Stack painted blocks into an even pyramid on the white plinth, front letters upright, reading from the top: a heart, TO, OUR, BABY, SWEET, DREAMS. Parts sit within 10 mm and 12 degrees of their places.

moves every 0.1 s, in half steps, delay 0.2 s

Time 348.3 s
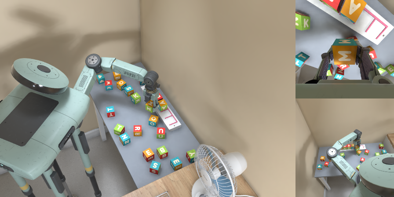C549 R505871561499600499591500459050e422810590

R570502515501414499500
R562506512501424499500
R550514510501440499500
R532534507501462499500
R517556505501478499500
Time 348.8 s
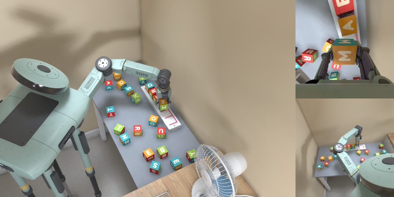C549 R523872564499600499595501532050e436809583

R507564501
R503556500
R500536500
R500514500
hold
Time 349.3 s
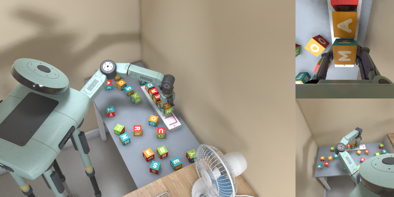C549 R527886565500600500589500545050e439815583

hold
R499500501
hold
R500502500
R500508497
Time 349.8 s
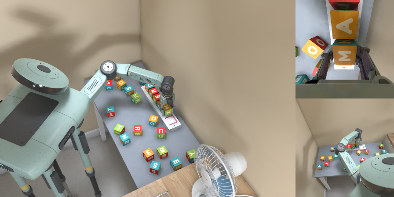C549 R527886565500600500589500545050e439815583

R499514499
R499516499
R500516500
R500512500
R500508500500500500518
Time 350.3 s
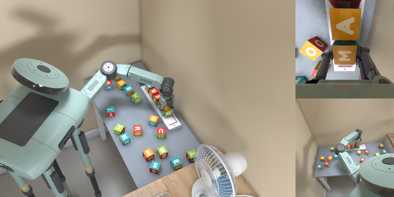C549 R527890564500600500589500545050e439817583

hold
hold
hold
hold
hold
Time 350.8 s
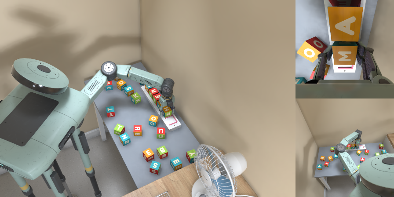C549 R527891564500600500589500545068e439817584

R500498500
R500492500
R500480500
R500454500
R500430497500502500500
R498418485500510500500
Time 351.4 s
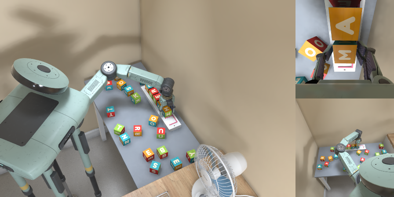C549 R526888564500600500589500545068e439815583

R493424466499522501500
R488446438499542501500
R484472413500560500500
R480490393500576500500
R478496381500584500500
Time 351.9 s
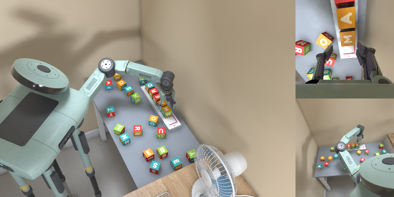C549 R525870555500600499597500524068e438807581

R478500375500588500500e530512484
R476500374500588500500
R476500377499586501500
R476500377499586501500
R478500378500586500500
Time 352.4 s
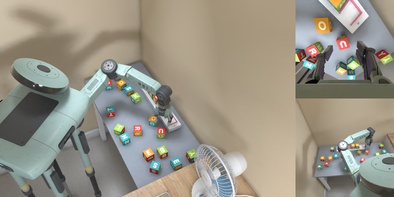C549 R518869524501600500586500449068e446809575

R478500372500588500500
R478500375499588501500
R478500381499586501500
R477506382499584499500
R480514391499576499500
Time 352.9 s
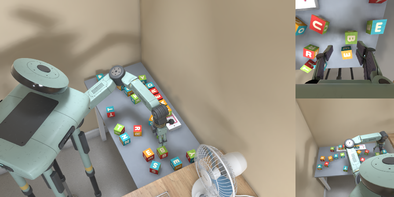C549 R512869491500600500523500403068e459811561

R484534410500560500500
R488554435500544500500
R492562464497526500500
R496554486497512500500
R500536497
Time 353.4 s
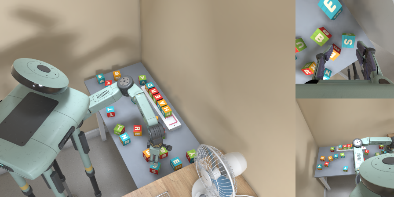C549 R507878468500600500467500406068e469817549

R501516499
hold
hold
hold
R499510501501498499500e501510501
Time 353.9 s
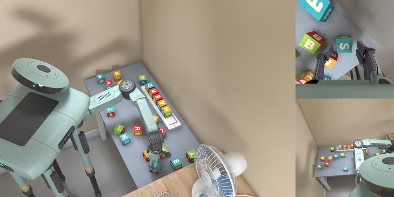C549 R507884466500600499464499407068e469820549

R499524501501496499500
R499538501
R500546500
R500548500
R500544500
R500528500
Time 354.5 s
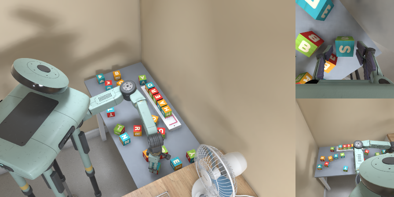C549 R507892467500600500466500406068e470825549

R499516501500500500474
hold
hold
hold
hold
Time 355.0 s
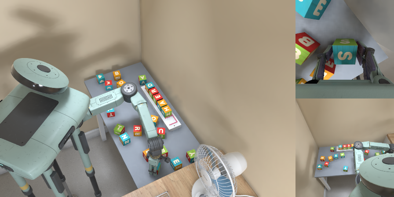C549 R507898467500600500466500406059e471827549

hold
hold
hold
hold
R500492500
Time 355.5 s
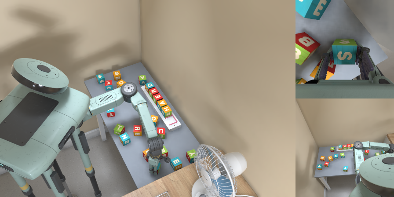C549 R507898467500600500466500406050e471827549

R501480501
R505452512500504500500
R510428531501508501500
R517422559501514501500
R524432586500522500500
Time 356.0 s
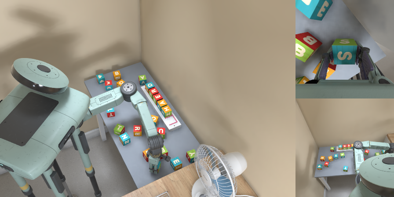C549 R508891469501600500464500407050e469823551

R531458606500528500500
R536480618501530501500
R536494621501530501500
R536498624500532500500
R538500625500532500500
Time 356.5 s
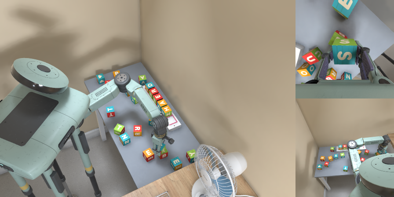C549 R515879494500600500445500417050e459820566

R536502621501532499500
R536500624503532500500e471516533
R536500621503532500500
R538500620500530500500
R533500613501528499500
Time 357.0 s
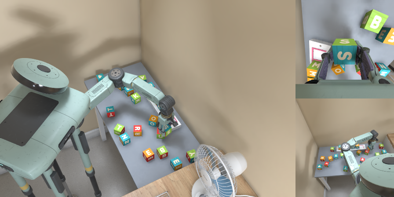C549 R525879526500600500423500436050e450824577

R525504589501524499500
R519512566503518500500
R513528536503510500500
R508540515501504499500
R503532503
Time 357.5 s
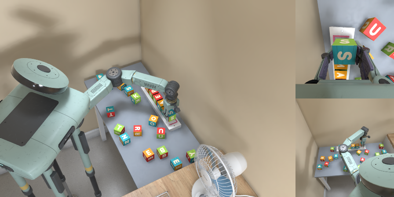C549 R533881550500600500411500454050e448826579

R500516500
R499504499
hold
hold
R500500500
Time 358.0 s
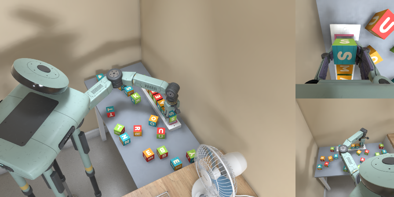C549 R533886551501600500411501455050e447829580

hold
R501506499499502501500
R501514499
R500518497
R500516497
R500512500
R500508500500500500518
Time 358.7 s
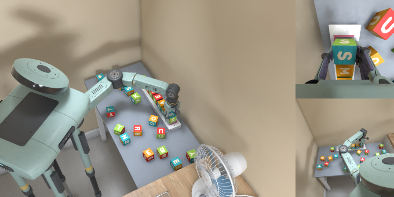C549 R533889551500600500410500455050e448830580

hold
hold
hold
hold
hold
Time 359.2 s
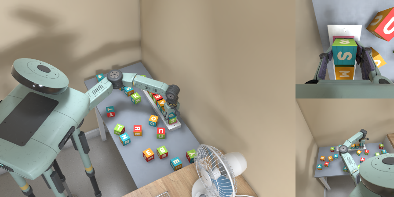C549 R533891551500600500410500455064e448831580

R500498500
R500490500
R500478500
R500454500
R501432496
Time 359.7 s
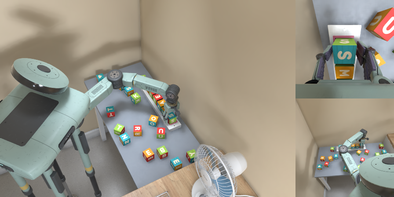C549 R533888551500600500410500455068e448830580

R503424481499500499500
R502434462496500499500
R503460433490500496500
R505482405487500494500
R508496383485500492500
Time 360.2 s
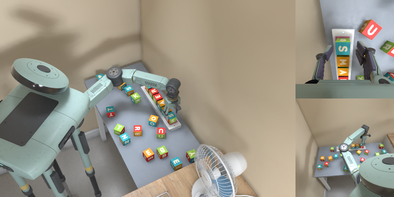C549 R534872543502600496411500455068e449822577

R509500371484500491500
R509500371483500492500
R507500369483500492500
R507500369483500492500
R507500369481500491500e535522464
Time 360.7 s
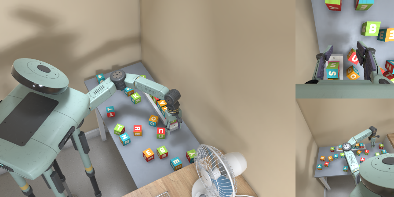C549 R535872510508598483411500455068e456825571

R507500372482500490500e533522463
R508504381484500491500
R506516403487500494500
R503534428488500495500
R502548462
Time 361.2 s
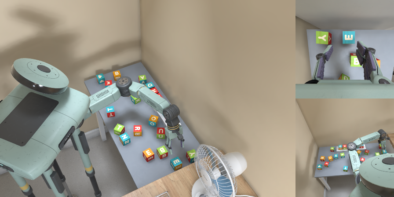C549 R537873478515594469411499455068e465830560

R502552483
R501536496
R500518500
hold
hold
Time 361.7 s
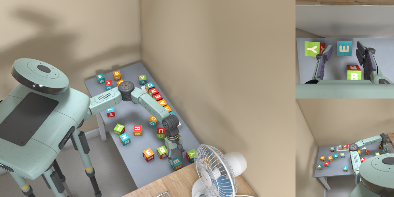C549 R537883473516593467411499455068e466835559

hold
R501510501
R501522501499500499500
R504538501
R501546501
R500548500
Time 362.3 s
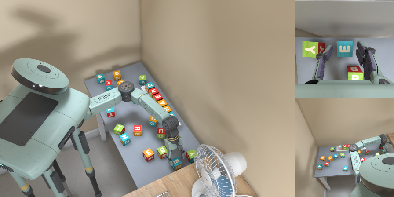C549 R538887473517593466411500455068e466837560

R500540500
R500528500
R500516500501500499474
R500506500
hold
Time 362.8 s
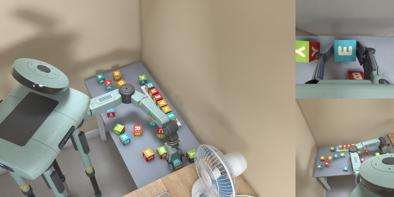C549 R538896473517593466411500455066e465842560

hold
hold
hold
hold
hold
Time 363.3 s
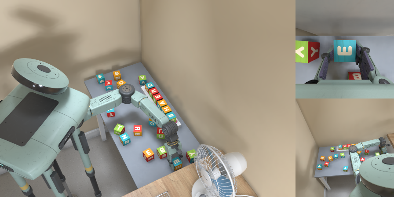C549 R538896473517593467411501455050e465842560

hold
R500492500
R500480503500498500500
R499452513500490500500
R494426527499478501500
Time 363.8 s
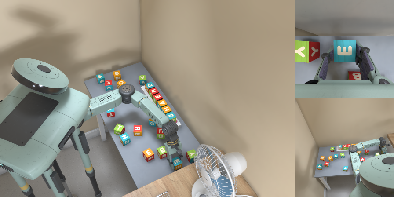C549 R538895473517593467411501455050e465841560

R490408550499458501500
R487404574500440500500
R484418596500424500500e449442554
R480440606499416501500e443444551
R481468612499412501500e444450544
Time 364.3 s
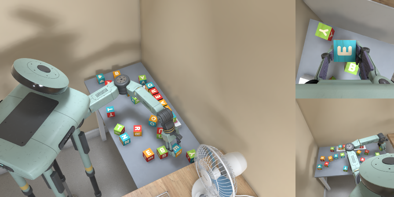C549 R535873489530592477438500421050e457827570

R481488612501410501500e454462534
R482498613501408501500e460468526
R481500614500406500500
R478500614500408500500
R478500612501410501500
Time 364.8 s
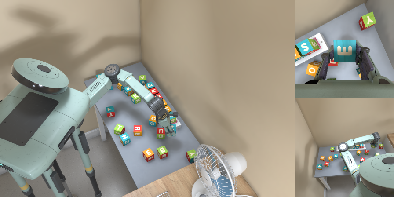C549 R530869519538592505516499401050e444816580

R478500614500408503500
R478502612499408501500
R476500610500410500500
R476500610501410501500
R478500609501410501500
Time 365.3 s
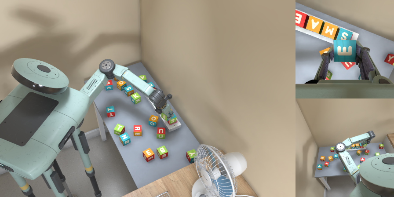C549 R524869548521593531584499445050e438811582

R477502606500410500500
R477500606500412500500
R477500600500418500500
R482500580501432501500
R487502556501452501500
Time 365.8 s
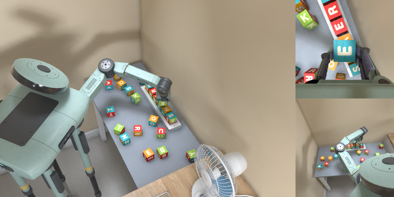C549 R518869576492593536598500522050e437811583

R495510533500472500500
R498520514500490500500
R500518503
R500512500501500499500
R500506500
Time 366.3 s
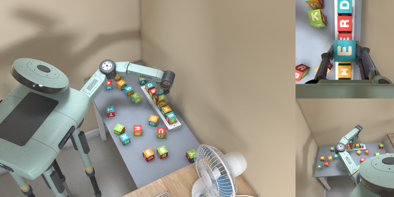C549 R517872585483593533590500545050e439813583

hold
hold
hold
R500506497500500503500
R500512497
R500514497
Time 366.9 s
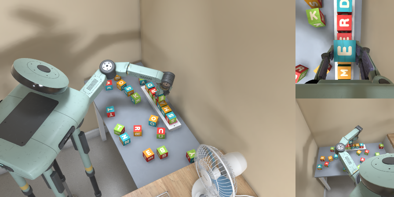C549 R517873585483593533589500545050e439814583

R499512499
R500510500
R500506500500500500518
hold
hold
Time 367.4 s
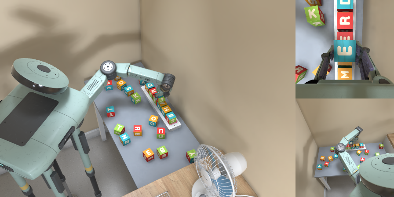C549 R517876584483593533589501545050e439815583

hold
hold
hold
hold
R500492500
R500478500
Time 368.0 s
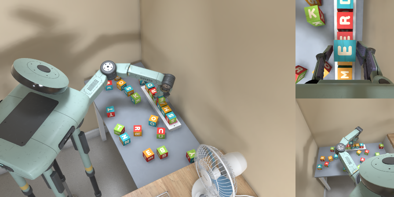C549 R517876584483593533589501545068e439815583

R500452500
R497430503
R485424511497498497500
R467434519494498497500
R441462536488498495500e431488535
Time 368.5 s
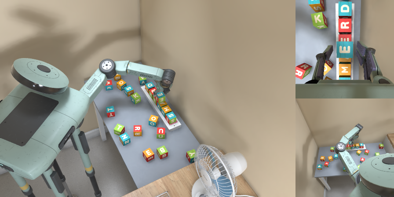C549 R516863585483593533589500545068e437809582

R416484551485496492500e401502551
R400498563483496492500
R389502567480496490500
R389506564480496490500
R386516567480494490500
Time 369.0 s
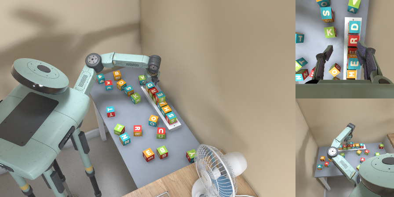C549 R494857598490597520588500547068e411808594

R392540567480496490500
R400566561481496491500
R418586550484496494500e410570511
R438594536488498495500
R464584522
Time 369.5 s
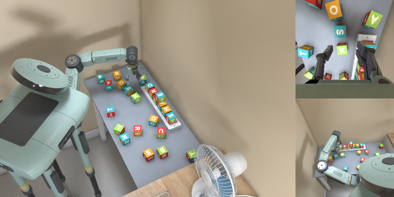C549 R467870614498600503586500551068e380820599

R484564509
R496536502
R500514500500498500500
R500502500
hold
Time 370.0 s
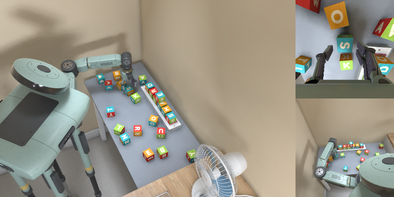C549 R463884617500600500586500551068e374829600

R500500500
hold
R500502500
R500510500
R501522501
R501536501
R501546501499502499500
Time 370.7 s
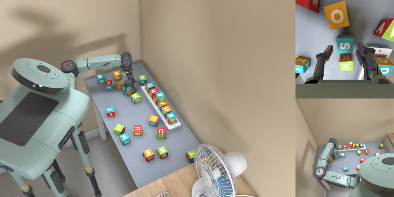C549 R463886617500600500586500551068e374830600

R500548500
R499542501500500500500
R500528500
R501516499500500500474
hold
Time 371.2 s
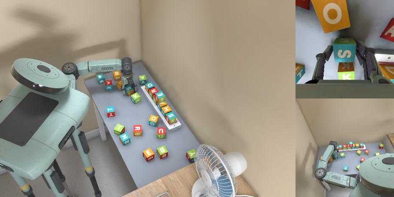C549 R463897618500600499586501551068e374835600

hold
hold
hold
hold
hold
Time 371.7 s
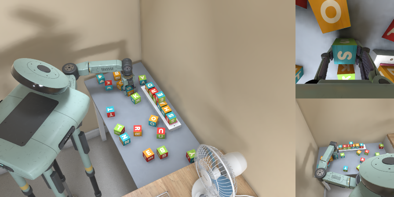C549 R463898617500600499586501551050e374836600

hold
hold
R500492500
R500480500500502500500
R503452500500510500490
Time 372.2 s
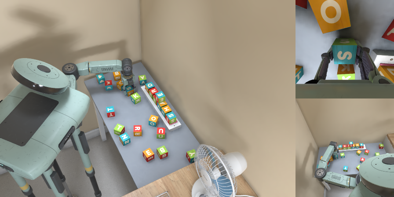C549 R463897617500600499586501551050e374835600

R510424498500522500500
R521402497500544500500
R530400497500564500500e534462501
R537418495500580500500
R538444494500586500500
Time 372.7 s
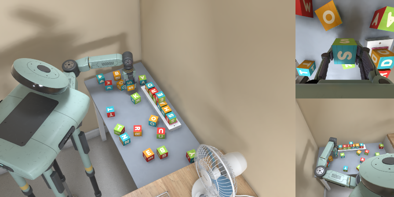C549 R467878617500600500597500522050e379826600

R541470494500590500500
R539488495500592500500
R539498495500592500500
R541500494500592500500
R541500494501592499500
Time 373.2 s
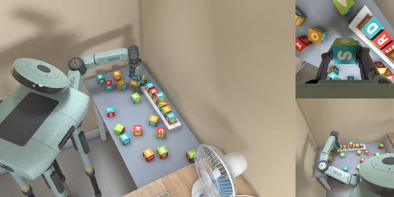C549 R477870616500600499583500444050e390824600

R542500495501594499500
R542500495500594500500
R539500495500592500500
R538500494500590500500e538512497
R541500494500592497500
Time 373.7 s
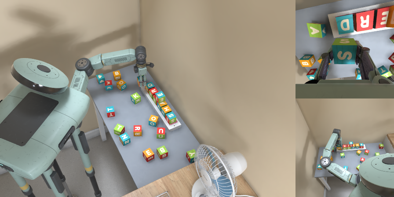C549 R488870614499600500514500401050e400825600

R541500494500592500500
R539498495500592500500
R538500494501588499500
R537500495501584499500
R531500495500570500500
